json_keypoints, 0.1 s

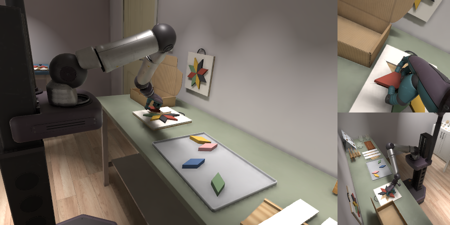R 550 268 39, 1 28 -96, 100 -4 0, 23, tips 16 20 107, 17 72 107, 6 45 63, -10 42 56, -22 42 51. Base. Camera -48 -748 465, 54 76 -35, 83 -55 8
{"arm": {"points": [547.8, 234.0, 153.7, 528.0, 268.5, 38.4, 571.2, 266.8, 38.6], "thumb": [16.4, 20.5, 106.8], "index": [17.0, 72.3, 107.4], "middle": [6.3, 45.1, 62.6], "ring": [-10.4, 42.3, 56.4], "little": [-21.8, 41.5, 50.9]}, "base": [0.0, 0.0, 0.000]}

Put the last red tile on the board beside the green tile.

{"arm": {"points": [548.0, 233.8, 153.8, 535.9, 268.0, 38.6, 563.6, 266.9, 38.7], "thumb": [18.4, 32.5, 102.8], "index": [18.7, 61.1, 103.3], "middle": [6.3, 44.3, 63.1], "ring": [-10.6, 42.5, 56.3], "little": [-21.4, 41.5, 50.8]}}
